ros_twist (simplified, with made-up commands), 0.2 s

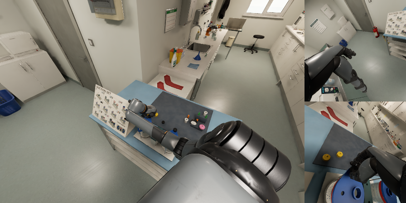R 525 -347 168, 0 0 -100, -3 -100 0, 20, tips 17 27 123, 25 64 125, 6 63 124, -14 43 56. L 371 481 601, 0 0 -100, -100 0 0, 96, tips 17 13 122, 29 -106 123, 6 -107 125, -18 -107 121. Base. Head -38 45. Camera 115 -51 825, 56 -44 -71, -62 -79 0

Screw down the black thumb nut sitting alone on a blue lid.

right_twist: {linear: {x: 0.000, y: 0.001, z: -0.004}, angular: {x: 0.00, y: -0.01, z: 0.81}}
right_gripper: {position: 0.021}
right_thumb: {thumb_x: -0.005, thumb_y: -0.026, thumb_z: 0.005}
right_index: {index_x: 0.000, index_y: 0.023, index_z: 0.005}
right_middle: {middle_x: 0.000, middle_y: 0.011, middle_z: 0.006}
right_ring: {ring_x: 0.000, ring_y: 0.000, ring_z: 0.000}
left_twist: {linear: {x: 0.000, y: 0.000, z: 0.000}, angular: {x: 0.00, y: 0.00, z: 0.00}}
left_gripper: {position: 0.096}
left_thumb: {thumb_x: 0.000, thumb_y: 0.000, thumb_z: 0.000}
left_index: {index_x: 0.000, index_y: 0.000, index_z: 0.000}
left_middle: {middle_x: 0.000, middle_y: 0.000, middle_z: 0.000}
left_ring: {ring_x: 0.000, ring_y: 0.000, ring_z: 0.000}
cmd_vel: {linear: {x: 0.000, y: 0.000}, angular: {z: 0.00}}
head: {pan: 0.00, tilt: 0.00}
